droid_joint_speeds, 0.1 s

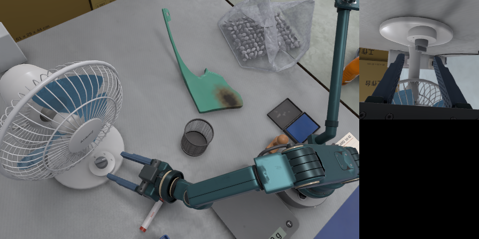R joints -19 51 74 90 -33 -68, 511 43 91, 82 -29 -49, 34 94 1, 51. Camera 406 191 710, -5 -44 -90, -99 -11 10

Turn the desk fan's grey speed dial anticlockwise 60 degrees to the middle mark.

[0.00, 0.00, 0.00, 0.00, 0.00, 0.00, 0.36]
